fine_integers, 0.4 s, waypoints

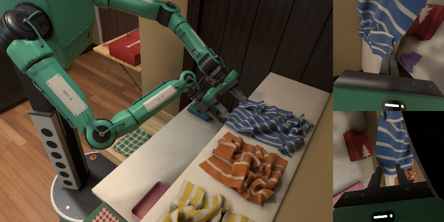R 763 -149 1170, 80 -26 -53, 50 -18 85, 37. L 843 -8 1170, 79 -28 -55, -52 19 -84, 2. Base. Camera 649 -884 1812, -12 75 -66, 98 18 3
76317,-14942,117039,18103,12968,7264,3685,84349,-817,117014,-13610,19370,-10462,191,0,0,0

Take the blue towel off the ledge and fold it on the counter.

75302,-14556,117982,17766,12741,7458,1385,84343,-750,116540,-13678,19499,-10252,101,-11,-35,6
